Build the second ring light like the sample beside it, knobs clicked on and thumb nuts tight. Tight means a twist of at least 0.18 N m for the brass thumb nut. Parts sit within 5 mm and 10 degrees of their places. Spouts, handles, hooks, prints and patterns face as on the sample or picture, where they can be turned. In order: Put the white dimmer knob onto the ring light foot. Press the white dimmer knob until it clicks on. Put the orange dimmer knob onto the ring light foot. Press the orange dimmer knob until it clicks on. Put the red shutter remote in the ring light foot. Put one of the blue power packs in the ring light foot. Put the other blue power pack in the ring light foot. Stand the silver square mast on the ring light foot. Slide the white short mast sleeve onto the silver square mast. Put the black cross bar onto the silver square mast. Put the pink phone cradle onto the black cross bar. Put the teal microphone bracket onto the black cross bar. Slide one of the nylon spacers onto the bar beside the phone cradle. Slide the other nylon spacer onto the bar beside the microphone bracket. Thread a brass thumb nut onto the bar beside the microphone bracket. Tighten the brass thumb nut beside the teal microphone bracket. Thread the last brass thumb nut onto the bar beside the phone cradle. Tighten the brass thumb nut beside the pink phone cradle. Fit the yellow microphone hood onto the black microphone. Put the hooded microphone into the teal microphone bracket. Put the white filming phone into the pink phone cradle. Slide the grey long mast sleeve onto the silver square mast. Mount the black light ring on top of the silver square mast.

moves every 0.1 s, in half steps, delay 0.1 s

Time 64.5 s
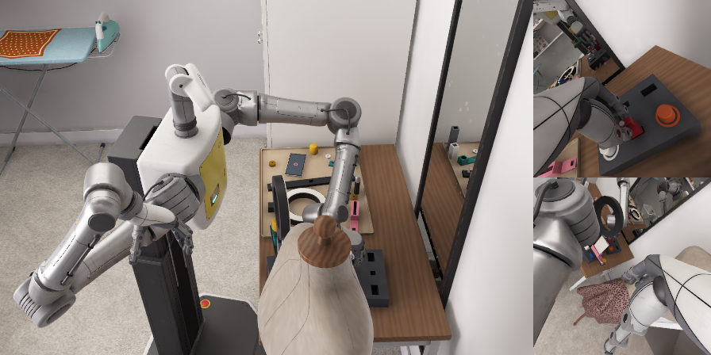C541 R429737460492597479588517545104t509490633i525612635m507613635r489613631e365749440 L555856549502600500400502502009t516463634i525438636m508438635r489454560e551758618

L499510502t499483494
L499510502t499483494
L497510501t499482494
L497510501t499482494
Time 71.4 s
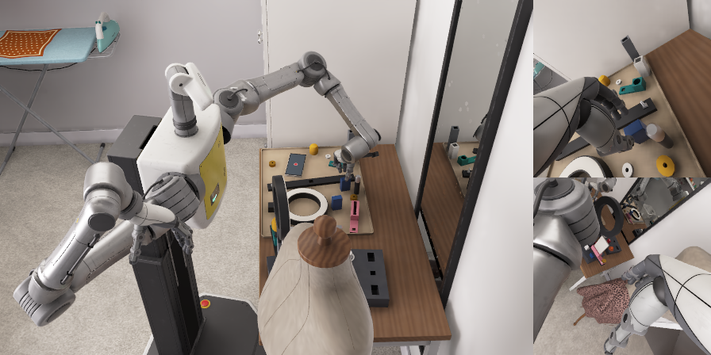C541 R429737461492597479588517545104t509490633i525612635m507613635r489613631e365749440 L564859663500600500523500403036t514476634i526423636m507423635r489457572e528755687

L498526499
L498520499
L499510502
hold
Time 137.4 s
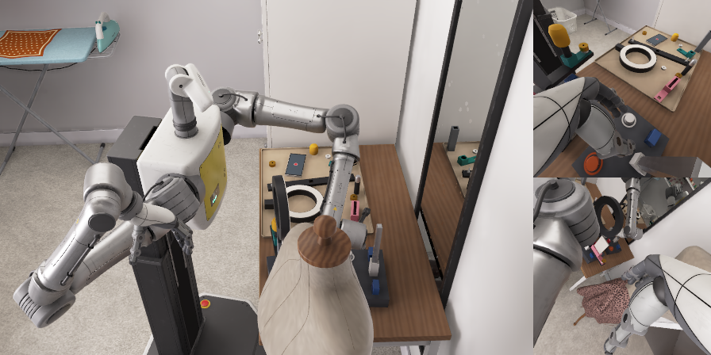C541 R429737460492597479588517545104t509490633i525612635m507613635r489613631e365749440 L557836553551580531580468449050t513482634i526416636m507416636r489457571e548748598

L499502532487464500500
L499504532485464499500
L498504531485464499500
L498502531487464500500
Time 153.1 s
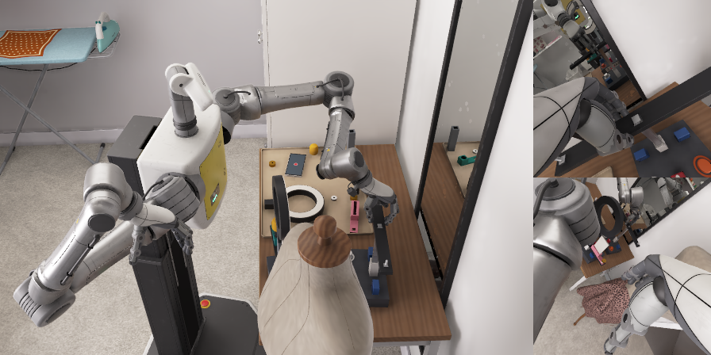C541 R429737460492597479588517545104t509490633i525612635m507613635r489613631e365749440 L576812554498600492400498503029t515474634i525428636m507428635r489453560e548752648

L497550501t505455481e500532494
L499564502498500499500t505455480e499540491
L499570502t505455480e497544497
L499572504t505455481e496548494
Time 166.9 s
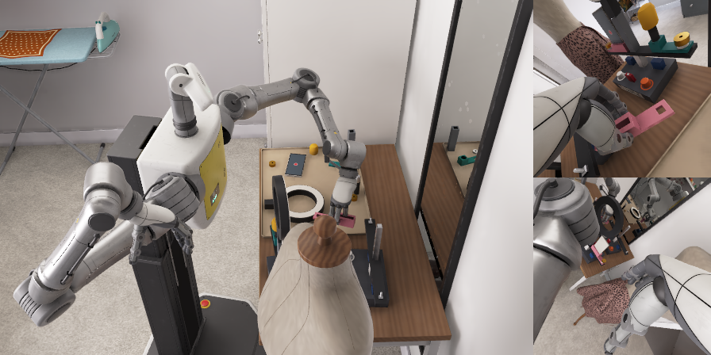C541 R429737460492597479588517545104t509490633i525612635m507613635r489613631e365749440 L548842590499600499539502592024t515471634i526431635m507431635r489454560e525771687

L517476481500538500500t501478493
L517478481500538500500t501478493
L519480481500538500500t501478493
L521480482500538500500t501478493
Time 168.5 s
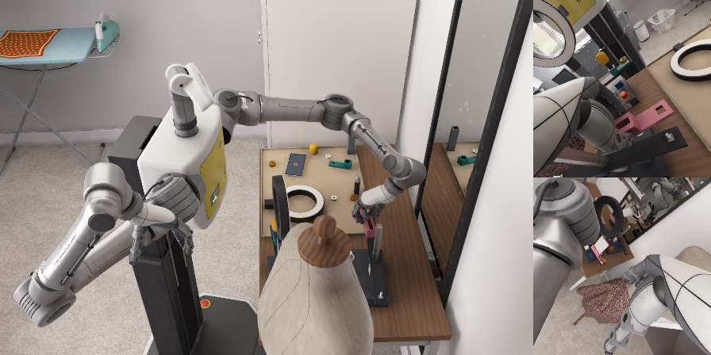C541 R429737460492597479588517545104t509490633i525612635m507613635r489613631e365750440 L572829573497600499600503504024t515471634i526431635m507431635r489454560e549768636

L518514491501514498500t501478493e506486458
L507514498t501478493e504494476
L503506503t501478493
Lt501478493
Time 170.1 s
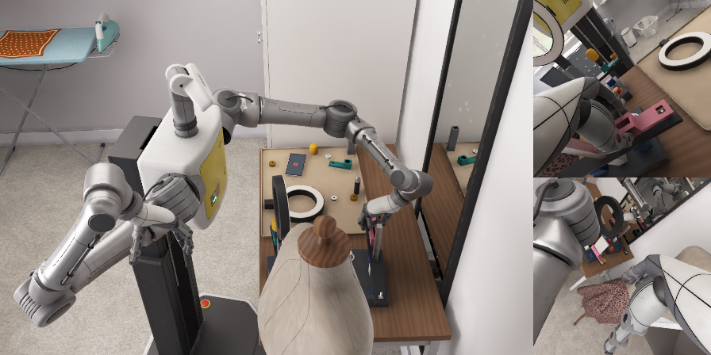C541 R429737460492597479588517545104t509490633i525612635m507613635r489613631e365750440 L575836570498600499600502498024t515471634i526431635m507431635r489454560e549768631

L499510504t501478493
L497510501t501478493
L497508501t501478493
L499508504t501478493
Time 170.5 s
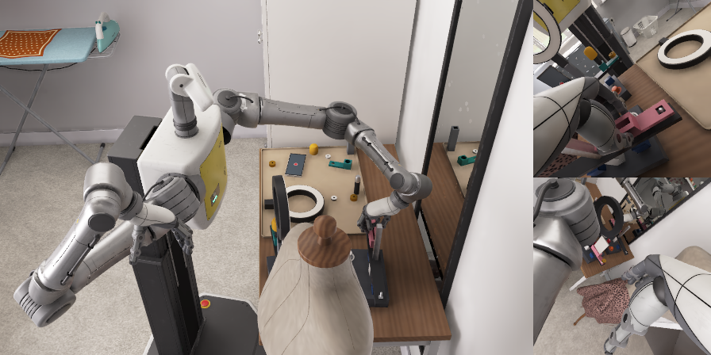C541 R429737460492597479588517545104t509490633i525612635m507613635r489613631e365750440 L575838570498600499600502498024t515471634i526431635m507431635r489454560e549770631

L499510504t501478493
L499510504t501478493
L497508501t501478493
L497506501t501478493
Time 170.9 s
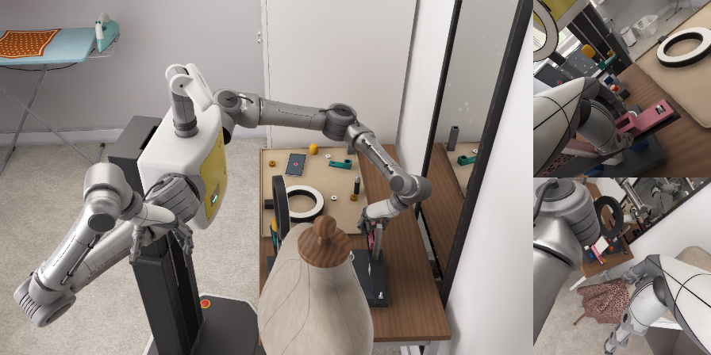C541 R429737460492597479588517545104t509490633i525612635m507613635r489613631e365750440 L575841570498600499600502498024t515471634i526431635m507431635r489454560e549771630

L497504501t501478493
L499504504t501478493
Lt501478493
Lt501478493
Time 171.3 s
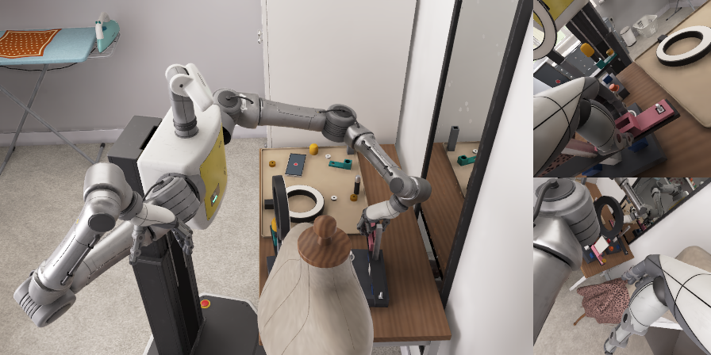C541 R429737460492597479588517545104t509490633i525612635m507613635r489613631e365750440 L575842570498600499600502498024t515471634i526431635m507431635r489454560e549772630

L497498501t501478493
Lt501478493
Lt501478493
Lt500489497i499506498m499505498
Lt500501500i500501500m500501500
Li500499500m500499500
hold
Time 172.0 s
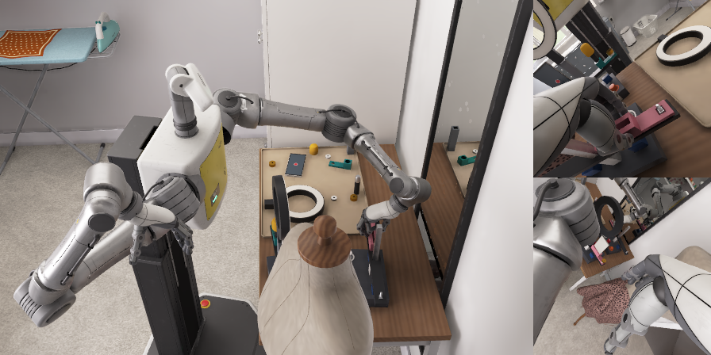C541 R429737460492597479588517545104t509490633i525612635m507613635r489613631e365750440 L575842570498600499600502498027t515474634i526430636m507430635r489454560e549772630

Lt500499500i500499500m500499500
Lt500501500i500499500m500499500
Lt499504500i500495500m500495500
Lt499507500i500492500m500493500r500502505
Lt499504500m500494500r500501506
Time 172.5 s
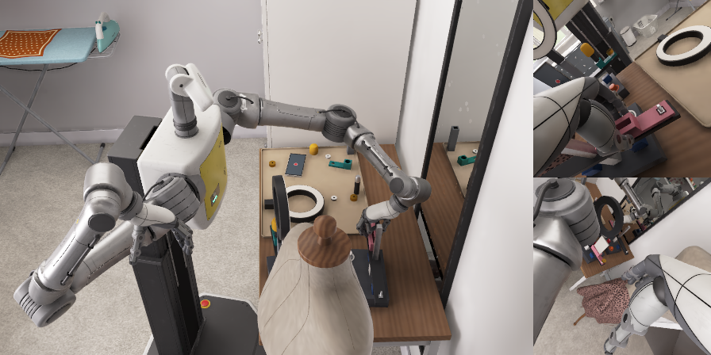C541 R429737460492597479588517545104t509490633i525612635m507613635r489613631e365750440 L575842570498600499600502498034t514476634i526426636m507426635r489454561e549772630

Lt500501500r500501506
Lt500498500r500501506
L499500504i499500500
Lt500499500r500501503
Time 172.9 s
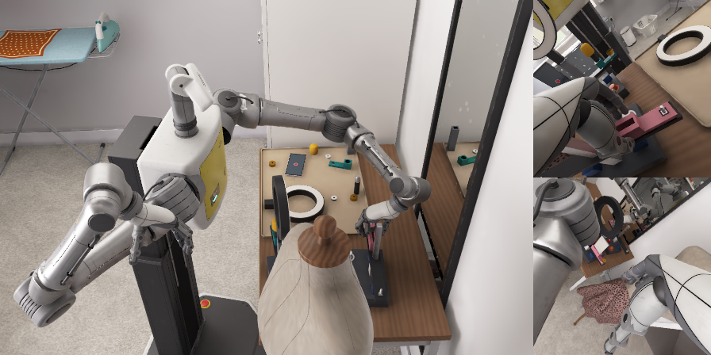C541 R429737460492597479588517545104t509490633i525612635m507613635r489613631e365750440 L575842570498600499600502498041t514478634i526421636m507421635r489456569e549772630

hold
L499498504
hold
L499496504
L498488506
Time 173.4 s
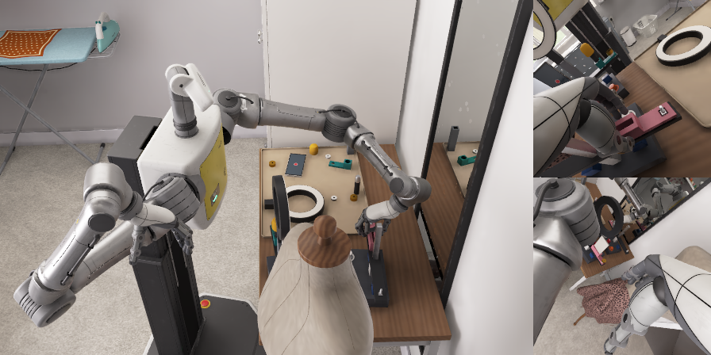C541 R429737460492597479588517545104t509490633i525612635m507613635r489613631e365750440 L575842571498600499600502498040t514477634i525421636m507421635r489457571e549772630

L498478512
L499468534
L500462559e498472554
L499470587500496500500e492476576
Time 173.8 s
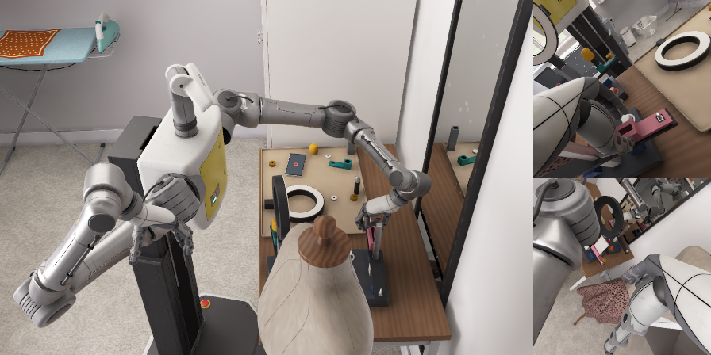C541 R429737460492597479588517545104t509490633i525612635m507613635r489613631e365749440 L576836577498600499600502498040t514477634i525421636m507421635r489457571e549768638

L499482604500492500500t500502500i500498500m499498500e487480585
L500492613499486502500
L500496613499478502500m500498500
L499500612502472501500
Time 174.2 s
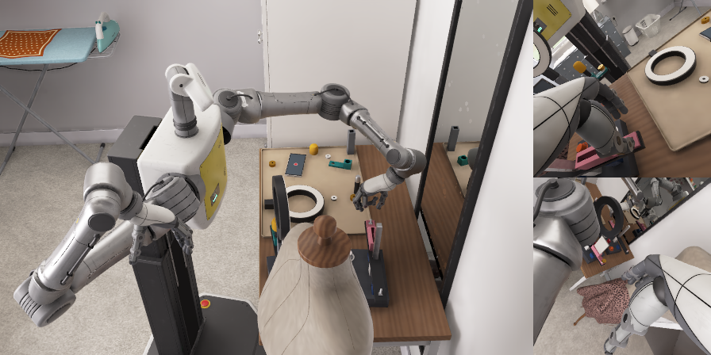C541 R429737460492597479588517545104t509490633i525612635m507613635r489613631e365750440 L576834599498600499600502508043t514479634i525419636m507419635r489457571e544765658

L497502611502468501500e463488587
L497502611500466500500e460484583
L497504611500464500500e457484578
L497506609500462500500
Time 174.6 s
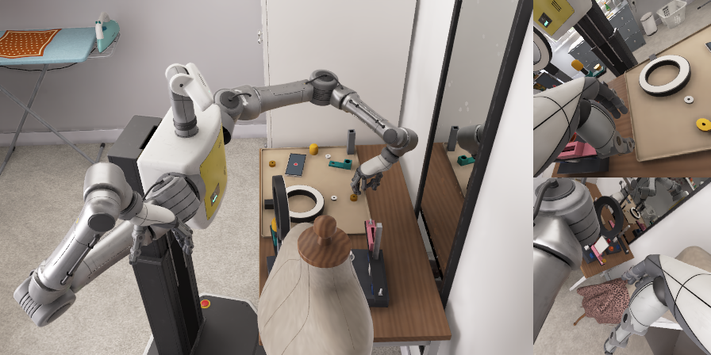C541 R429737460492597479588517545104t509490633i525612635m507613635r489613631e365750440 L576835622499600499595502532044t514479634i525419636m507419635r489457571e535762676

L497508609502460501500
L496510607502462501500
L496510602501462498500
L496514602501462498500e455486550
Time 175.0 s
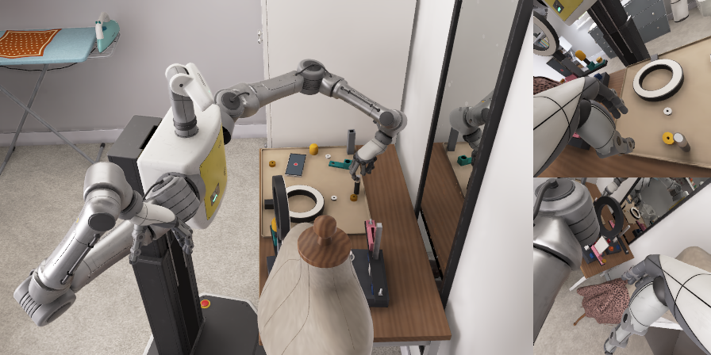C541 R429737461492597479588517545104t509490633i525612635m507613635r489613631e365750440 L575837645499600499582501557044t514479634i525419636m507419635r489457571e525760690

L496516602501462498500e457486544
L496520602500462500500e462494535
L495522604502462501500e466498530
L495528604503462499500e470502525
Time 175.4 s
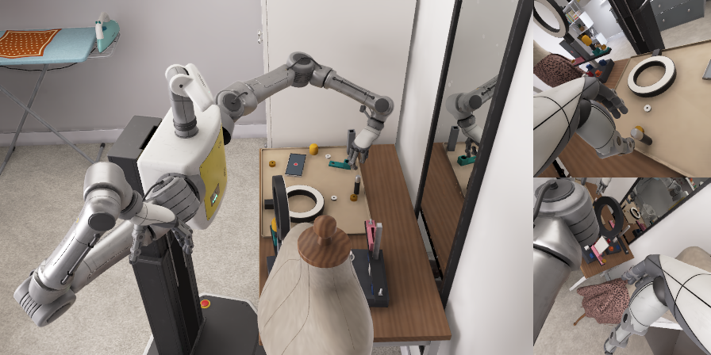C541 R429736461492597479588517545104t509490633i525612635m507613635r489613631e365749440 L575841666499600499563501578044t514479634i525419636m507419635r489457571e516758698

L492534605501464498500e476510521
L494538602501466498500
L493544597503470499500
L495546581503474499500
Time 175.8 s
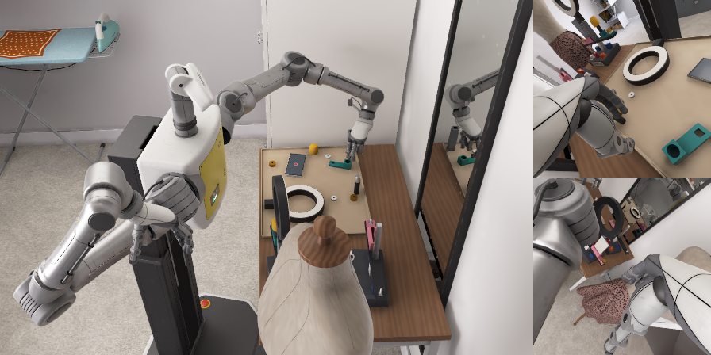C541 R429737461492597479588517545104t509490633i525612635m507613635r489613631e365750440 L574850688500600500541500591044t514479634i525419636m507419635r489457571e512761701

L494548564501480498500
L497540539501488498500
L498526518502494501500
L499512504502496501500
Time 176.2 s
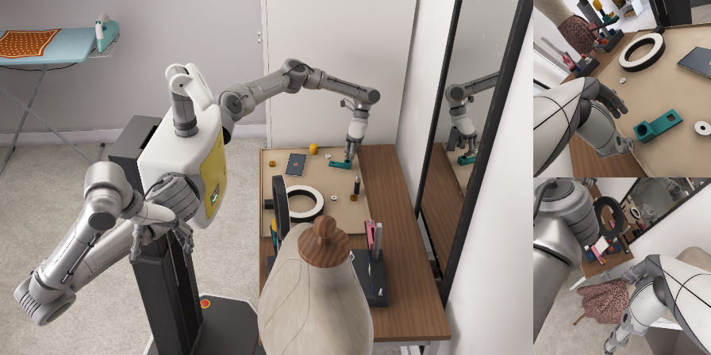C541 R429736461492597479588517545104t509490633i525612635m507613635r489613631e365749440 L573858698500600500531501595044t514479634i525419636m507419635r489457571e513768700

hold
hold
hold
hold
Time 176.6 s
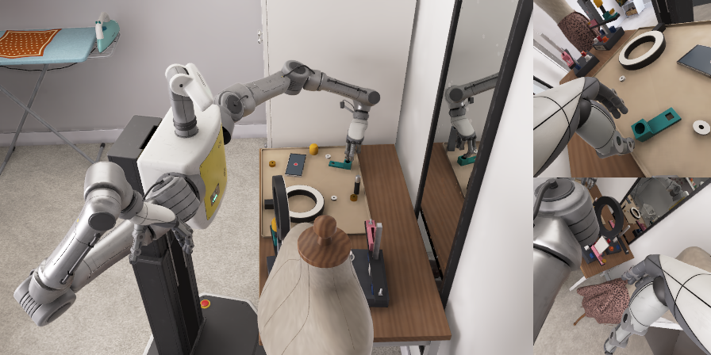C541 R429737461492597479588517545104t509490633i525612635m507613635r489613631e365749440 L573859698500600500530500595044t514479634i525419636m507419635r489457571e512768700

L498498499
L499498497
L498498495
hold
L498496499
hold
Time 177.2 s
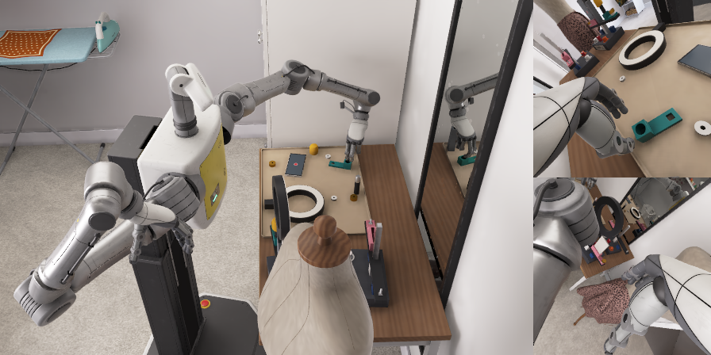C541 R429737461492597479588517545104t509490633i525612635m507613635r489613631e365749440 L573859697500600500530500595044t514479634i525419636m507419635r489457571e512768700

hold
L494506500
L491516501
L486528504
